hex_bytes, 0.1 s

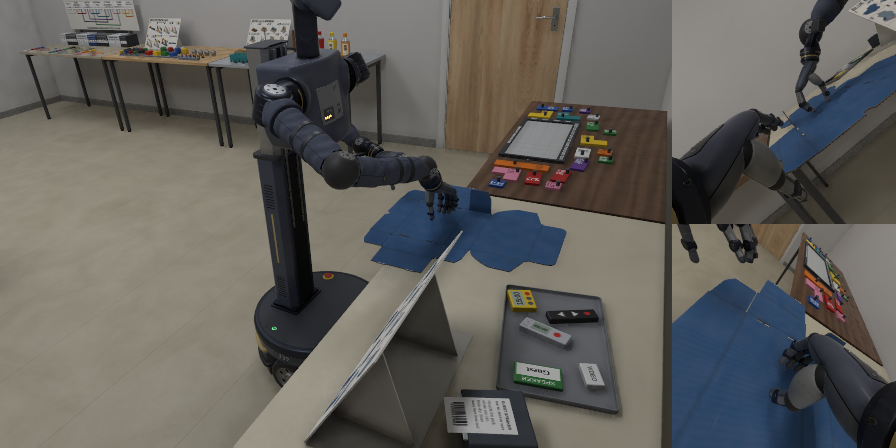R 274 772 1451, 1 100 1, 64 -2 77, 39, tips 15 20 124, 21 74 125, 4 74 125, -12 75 121, -28 77 109. L 190 754 1672, 45 76 -46, -53 65 54, 96, tips 15 13 123, 21 -106 124, 4 -107 126, -13 -107 122, -28 -101 104. Base. Camera 1543, -3 48 88, 100 6 0

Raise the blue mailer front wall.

7FA8008548018037EC9608008008008008008008008008008008008008008008008CD8B78048A6810819000800800800800800800800800800800800800800800800800800800
